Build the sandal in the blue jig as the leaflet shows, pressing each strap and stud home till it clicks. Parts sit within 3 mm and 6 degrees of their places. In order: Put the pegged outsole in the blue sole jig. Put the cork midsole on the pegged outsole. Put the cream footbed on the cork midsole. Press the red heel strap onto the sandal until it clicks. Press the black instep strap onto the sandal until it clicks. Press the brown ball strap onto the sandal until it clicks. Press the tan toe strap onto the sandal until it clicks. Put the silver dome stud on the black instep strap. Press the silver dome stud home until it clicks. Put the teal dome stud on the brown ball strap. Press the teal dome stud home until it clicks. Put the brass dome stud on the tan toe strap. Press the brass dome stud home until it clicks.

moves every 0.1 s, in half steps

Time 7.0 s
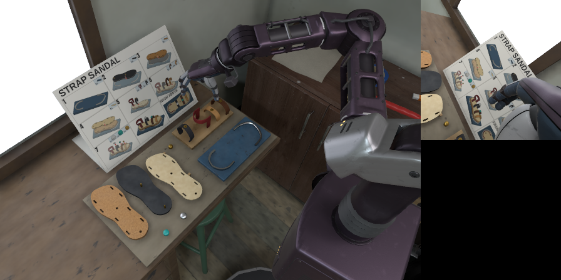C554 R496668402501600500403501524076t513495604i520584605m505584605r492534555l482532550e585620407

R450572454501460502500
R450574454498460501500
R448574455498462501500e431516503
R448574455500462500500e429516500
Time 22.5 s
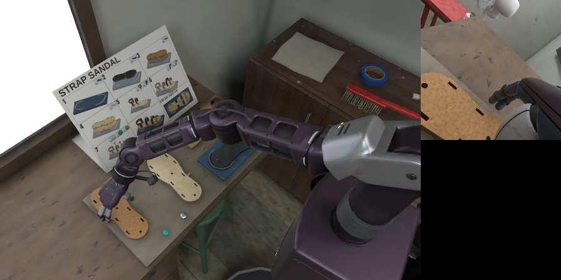C554 R440731350500600500433500426077t513494605i519584605m505584605r492534555l482533550e515664378

R502522496
R501514497
R501506497
hold
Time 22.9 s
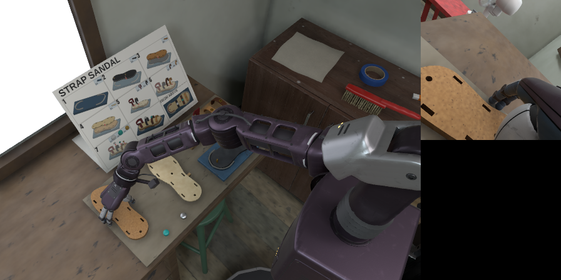C554 R440735350500600500433500426077t513494605i519584605m505584605r492534555l482533550e515667376

hold
hold
Rt500505500i500494500m500495500
hold
Ri500495500m500495500
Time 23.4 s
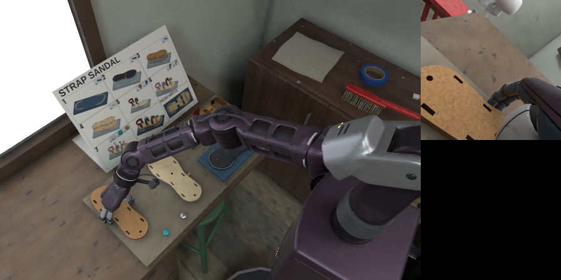C554 R440735350500600500433500426067t513499605i519578605m505580605r492534555l482533550e516667376

Rt500503499i500494500m500495500
Rt500504500i500494500m500495500
Rt500505500i500494500m500495500
Rt499501500i501495500m501500500
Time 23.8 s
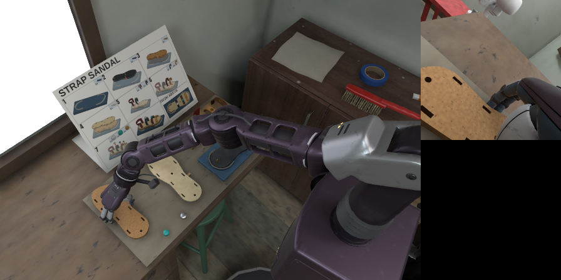C554 R440735350500600500433500426061t513501604i519573605m505576605r492534555l482533550e516667376

Rt500507500i500498500m500498500
Rt500517500i500494500m500493499r500500498l500500498
Rt502527499i499490500m499488499l501500498
R501494497t502527498i499488499m499487498r500500497
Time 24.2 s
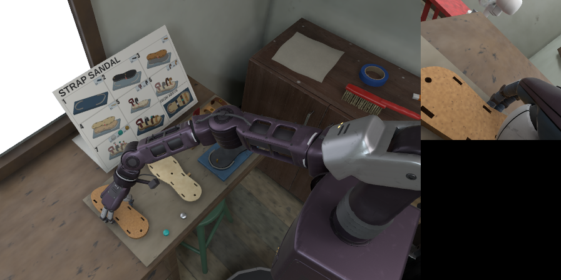C554 R441735350500600500433500426058t513503605i520573605m505576605r492534554l482533548e516667376

R501484497500502500500i499486499m500486498l501501498e500482507
R503470501500508500500r500500498
R508456505500514500500t501526497r500500498l500500498
R522450512500522500500r500500498l500500498
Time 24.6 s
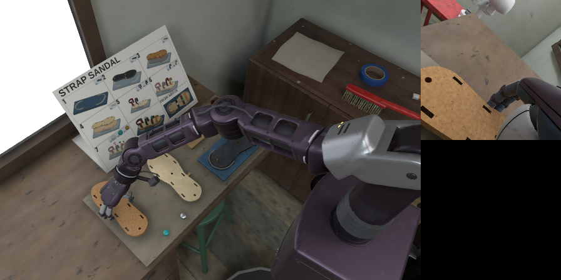C554 R441729351500600500428500431058t513503605i520572605m506576605r492534551l482533546e516662380

R538444523500530500500
R556448536500534500500r500500498l500500498
R570456548500538500500e551402562
R583470554499542498500e561422559
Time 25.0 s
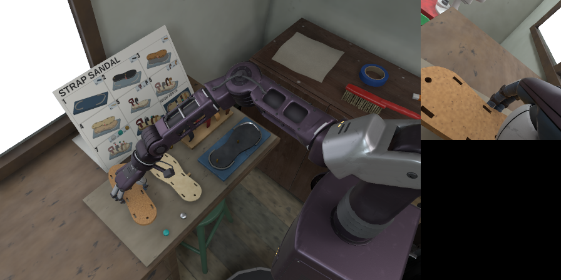C554 R453720359499600501414500450058t513503605i520572605m506576605r492533549l482533544e525646392

R589478555498542497500r500501499l500501499
R589488555499542498500
R586492557500542500500
R587496556500544500500
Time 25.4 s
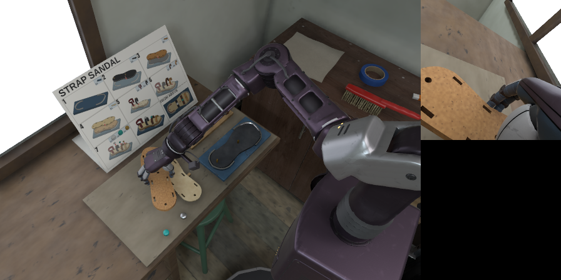C554 R470717370499600500403499476058t513503605i520572605m506576605r492534548l482534543e542641403

R586496557500544500500t502526497r500501499l500501500
R586498557500542500500
R586500557499542498500
R586500557499542498500
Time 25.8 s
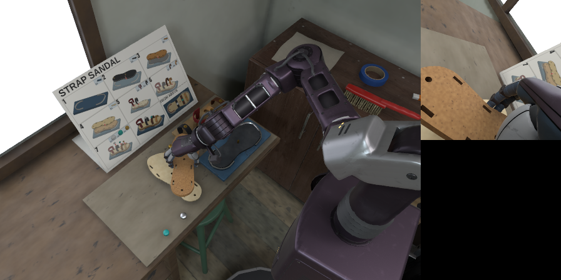C554 R488717382499600500400499506058t514503605i520572605m506576605r492535547l482535543e563646409

R587500559502542499500
R587500559502542499500
R587500559502542499500
R586500557499542498500
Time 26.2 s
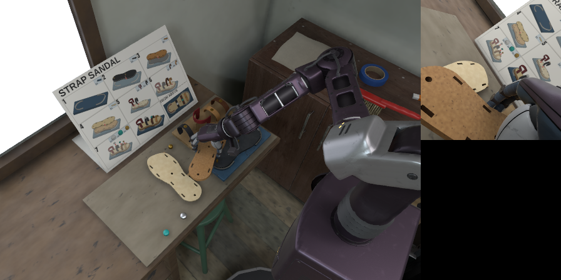C554 R505717394500600500406499534058t514503605i520572605m506576605r492535547l482535543e583647409

R586502557499542498500e586488486
R582504555500540500500
R573508549502536499500
R559514538502530499500
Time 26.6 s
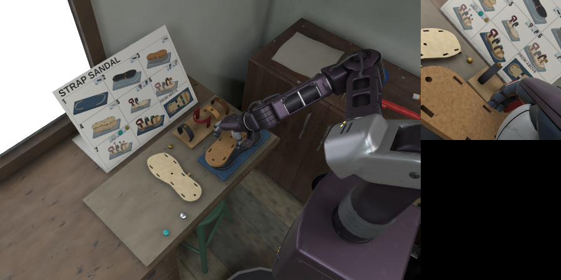C554 R521718404500600500418500557058t514503605i520572605m506576605r492535547l482535543e598646406

R545520531502524499500
R530522521500518500500
R516522511499512498500
R507516503500508500500
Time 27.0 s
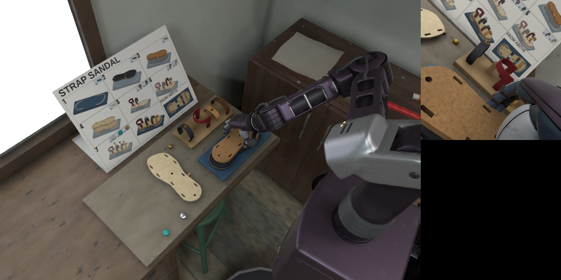C554 R526723408500600500425500566058t514503605i520572605m506576605r492535547l482535543e603646404

R502508499502504499500
hold
hold
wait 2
R497500499
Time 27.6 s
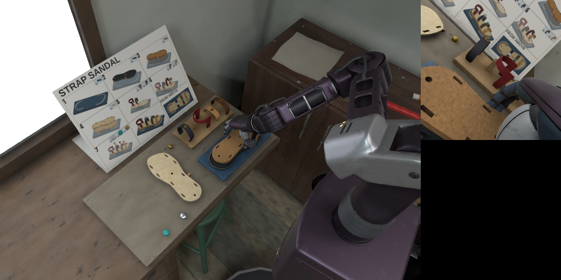C554 R527723408500600501426500567058t514503605i520572605m506576605r492535547l482535543e602646405

R496504498
R495506496
R495508496499502498500
R496510498
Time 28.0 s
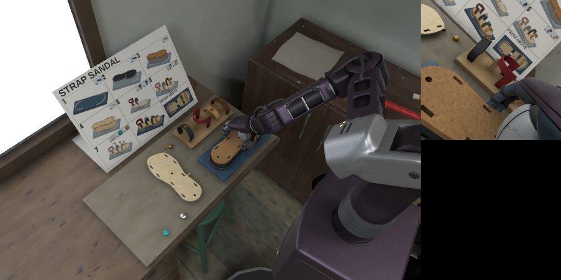C554 R526725408501600500426500568058t514503605i520572605m506576605r492535547l482535543e601647405

R497510499
R499512498
R499512498
R499512498
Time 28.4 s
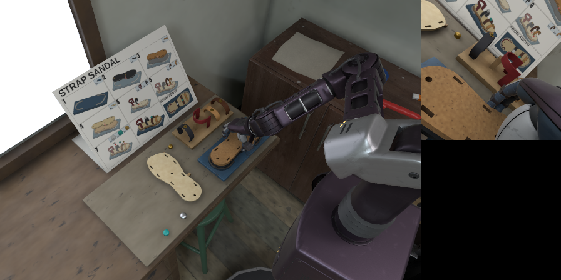C554 R526727408501600500427501568058t514503605i520572605m506576605r492535547l482535543e599648406

R499512498
R499512498
R499512498
R499510498
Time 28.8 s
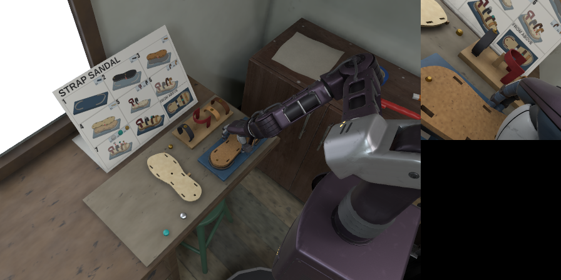C554 R525729408501600500427501568058t514503605i520572605m506576605r492535547l482535543e598649406

R501508497
R499498498
R499498498
hold
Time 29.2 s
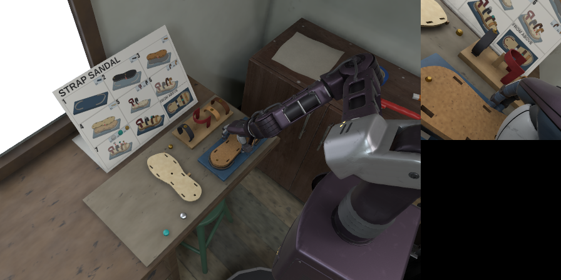C554 R525729408501600500427500568058t514503605i520572605m506576605r492535547l482535543e598649406

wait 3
Rt500517500i500491500m499491500r500501500
R501500497t500504500i500498500m500498500r500501500
Rt500499500i500502500m500501500r500499500
Rt500497500i500504500m500503500r500499500
Rt500494500i500508500m500506500r500499501l500500501
Rt500492500i500510500m500509500r500498502l500499503
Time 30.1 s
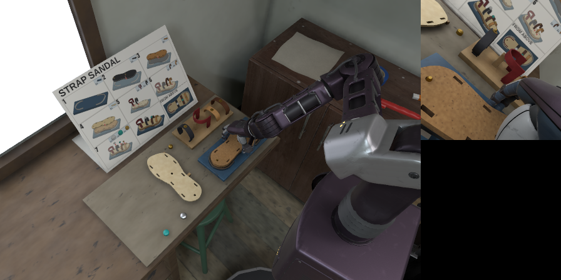C554 R526729408501600500427501568067t514499605i520577605m506579605r492535548l482535543e598649406

Rt499495500i500507500m500505500r500499505l501498504
Rt499499500r500500504l500499503
Rr500500503
Ri500499500m500499500l500500501
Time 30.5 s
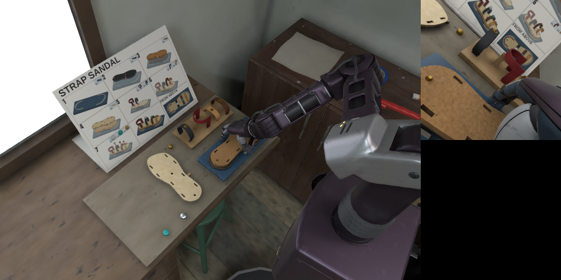C554 R526729408501600500427501568077t513495605i520584605m506585605r492534553l482534547e598649406

R499496498r500500503l501499503
R499486498500498500500
R496476498500494500500
R491472494500486500500
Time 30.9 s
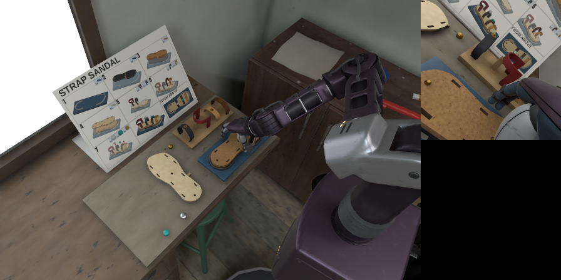C554 R525727408501600500425501567076t513495605i520583605m506584605r492534555l482533550e599648405

R483474487500478500500
R471478480500470500500
R462484477500464500500
R457488473498462501500
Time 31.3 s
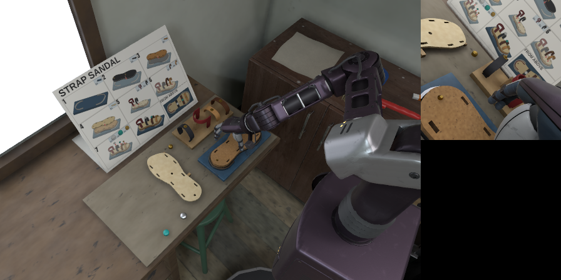C554 R520723405501600500413501549076t513495605i520583605m506584605r492534555l482533550e599647406

R454492472498460501500
R453496470500458500500
R453496470501458502500
R453498470500460500500
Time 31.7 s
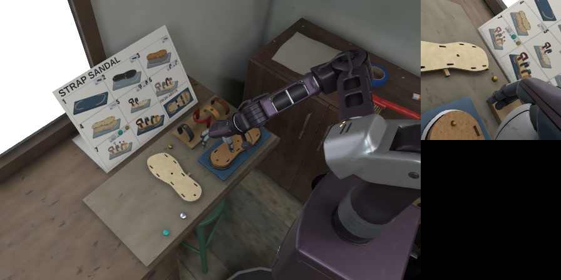C554 R510722399500600500402500522076t513495605i520583605m506584605r492534555l482533550e592647408

R453498470500460500500e450488510
R453498470500458500500
R453498470498458501500
R455500469498460501500
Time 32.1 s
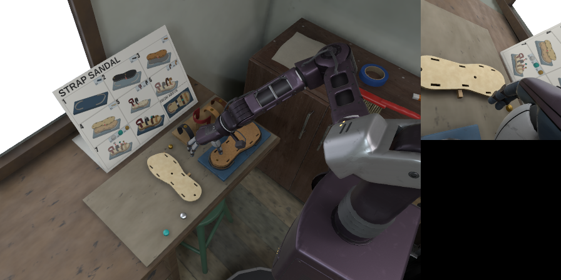C554 R502722395501600500400501497076t513495605i520583605m506584605r492534555l482533550e581645410

R455500469500460500500e443490503
R453500470500458500500e443498500
R452500469500458500500e444506497
R454502468500458500500
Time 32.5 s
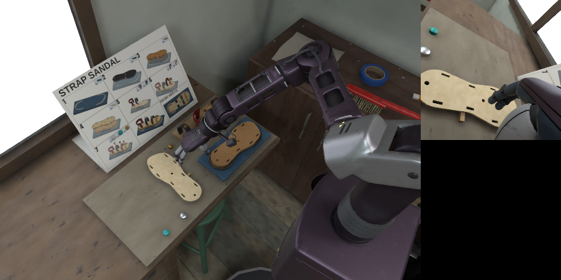C554 R493722389501600500405501470076t513495605i520583605m506584605r492534555l482533550e570644410

R455504469500458500500
R455508469500458500500
R458510470500460500500
R461514472501462502500
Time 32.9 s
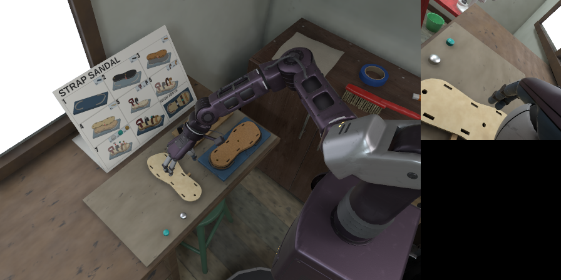C554 R483724383501600500419501442076t513495605i520583605m506584605r492534555l482533550e559648408

R468516475501466502500
R477518482498472501500
R484518486498478501500
R491516494500484500500
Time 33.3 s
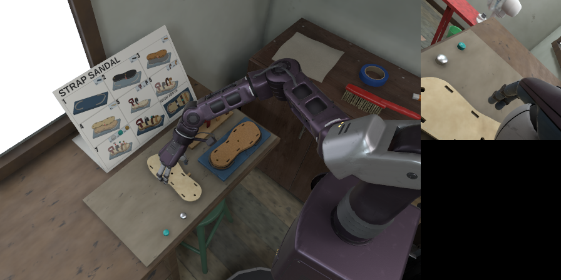C554 R478728380501600499431500428076t513495605i520583605m506584605r492534555l482533550e552654406

R497512495501488502500
hold
R501502497
hold
hold
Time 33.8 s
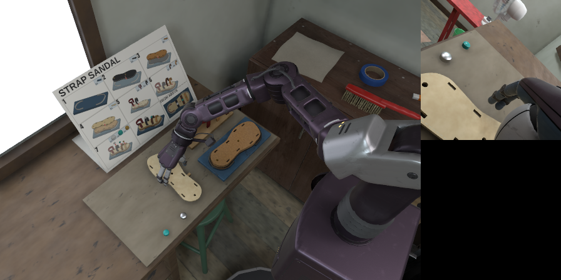C554 R478729380500600500434500425076t513495605i520583605m506584605r492534555l482533550e551656405

R501504497502504499500
R502510496502508499500
R502518496502510499500
R502524496500508500500
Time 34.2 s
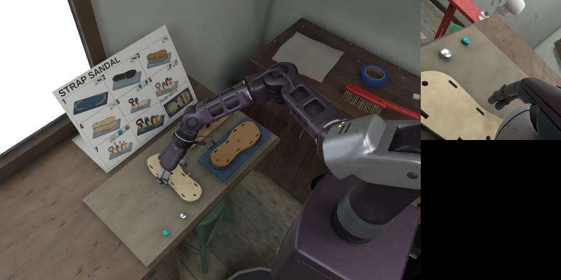C554 R478732380501600500430501429076t513495605i520583605m506584605r492534555l482533550e551657405

R502522496
R501516497
hold
hold
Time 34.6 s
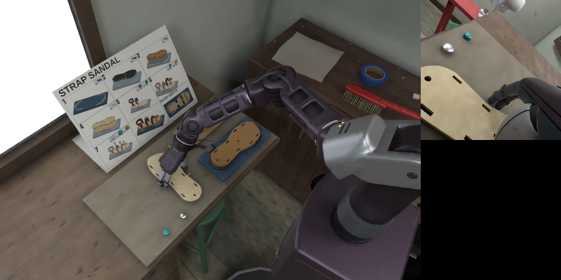C554 R478735380501600500429500429076t513495605i520583605m506584605r492534555l482533550e550659404

hold
Rt500505500i500495500m500495500
hold
Ri500495500m500495500
Rt500504500i500495500m500495500
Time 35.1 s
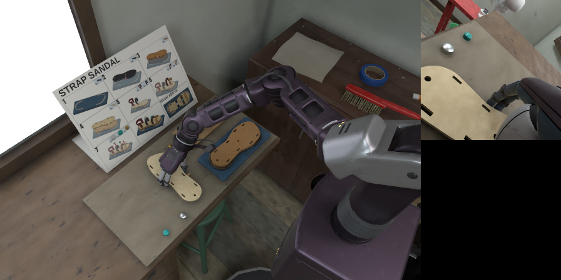C554 R478735380500600500429500429066t513500605i520577605m506579605r492534555l482533550e550659404

Rt500504500i500495500m500495500
R501500497t500504500i500495500m500499500
Rt500499500i500495500
Rt500503500i500499500m500498500
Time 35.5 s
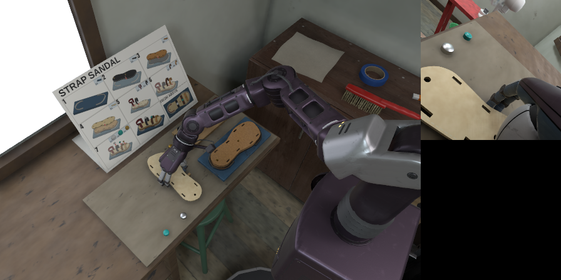C554 R478735380500600500429500429063t513500605i520573605m506577605r492534555l482533550e550659404

Rt500513500i499495500m499493500r500500498l500500498
Rt501522499i499492500m499490499
R501498497t501523499i499490500m500489499r500500497
R501490497500502500500t501523498i500488499m500488498l501500498e499486503
R501482497500506500500m500487498r500500498
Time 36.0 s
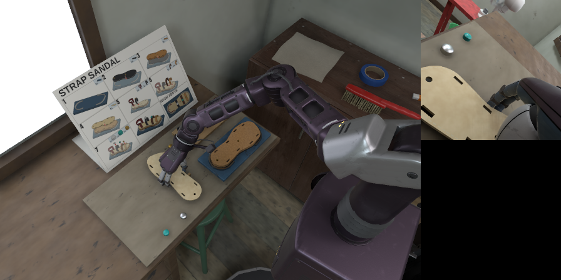C554 R478734380501600500429500429058t513503605i520573605m506576605r492534552l482533548e550658404

R502472499500512500500r499500498l500500498
R504468500502518499500t501521497i499484499m500491500r499500498l500500498
R507458503503524501500
R510452505500530500500t502522497i498486499m500495500r500500498l500500498
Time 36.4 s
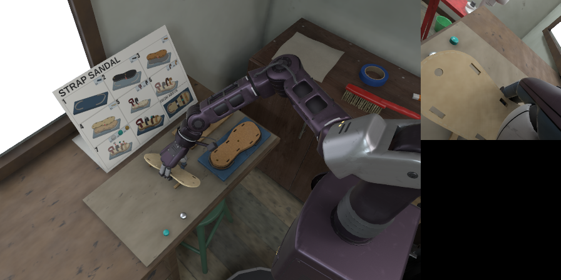C554 R479727380501600501420501440035t512514605i520562605m505561604r491533550l482533545e552652406

R521446511500536500500t502521495i499488498m500493498r500501498
R530448514500540500500
R541454519500540500500t503521495i499491499r500501499l500501499e556460514
R545464523497540499500m499499500r500501499
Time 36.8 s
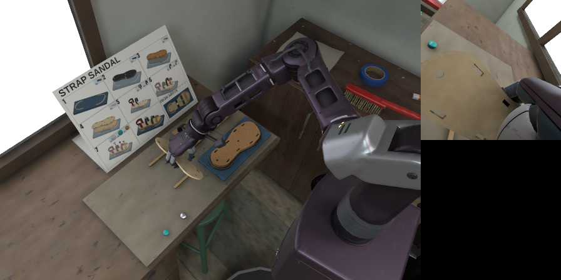C554 R486718384500600500407501463019t513524603i519555604m505556602r492534548l482534544e560641409

R551476529499542498500t504524494i499491499m499497500
R554484530500542500500t500510498i500493499m500494500r500501499l500501499
R554490530500542500500i500494499m500493499r500501499
R554494530500542500500t499504499i500494499m500493499
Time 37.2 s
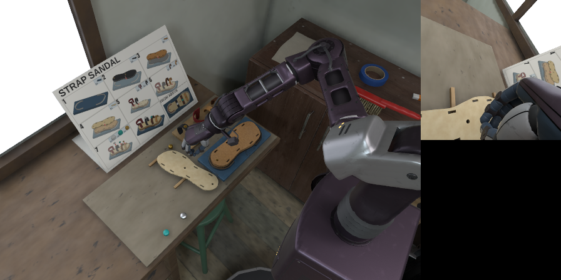C554 R496715390500600500400500491000t514538600i519547603m505550602r492536547l482535543e575641410

R545500526502534499500t498492505i501502503m500500503r500498508l501498507
R526500515502518499500i501502503m500501504
R507500503t499495504i501500502m500500503
Rt500502501i500495500m500496500
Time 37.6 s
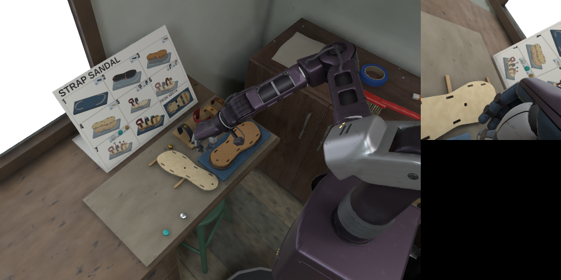C554 R501715393501600500400501502005t512531604i520548606m505549606r492533555l482533550e583643410

R499500498500500500500t500501501i500496500m500499500
R499498498500496500500t500484500i500515500m500514500
R495496496501492502500t500471500i500524500m500527500
R491498494501484502500t500464499i501532500m500532500
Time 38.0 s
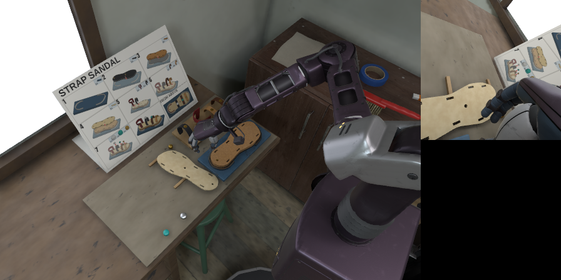C554 R500714393500600500400500499040t512513606i520564606m505567606r492534555l482533550e582643410

R487502491499478503500t500470498i499528499m500528500
R484508489499470503500m500517499
R481512488499466503500i499510498
R478514488499462506500e468498501
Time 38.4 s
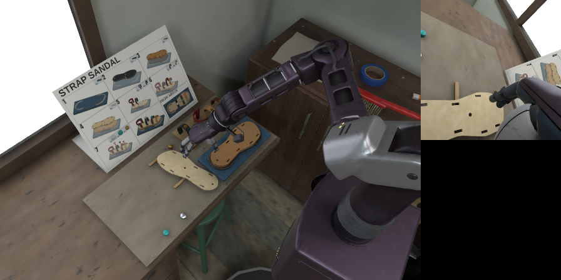C554 R498716392499600500402499481081t512490603i520587605m505589605r492534555l482533550e578641410

R478516488499462506500e469508500
R479518489499460506500
R479518489498460504500
R478516488498460504500
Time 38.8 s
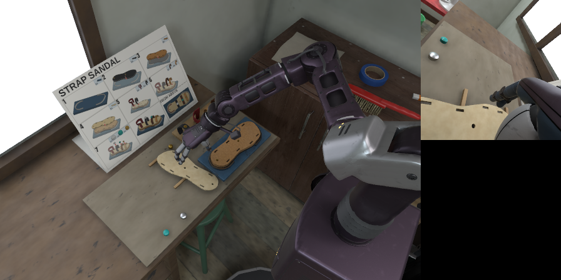C554 R493720390496600497412495453081t512489603i520588605m505589605r492534555l482533550e572644410

R478518488498460504500
R478518488499458506500
R481518488496458505500
R481516488496462505500
